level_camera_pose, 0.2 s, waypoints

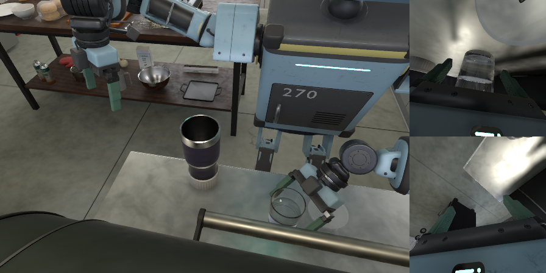R -253 372 514, -12 99 -10, 68 0 -73, 110. L 183 616 334, -65 72 -25, 36 0 -93, 110. Camera 652, -3 71 70, 100 4 0
R437593379488599490568500427110 L546654333435572475536500407110

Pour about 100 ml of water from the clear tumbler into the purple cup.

L545655333435572475536500407110
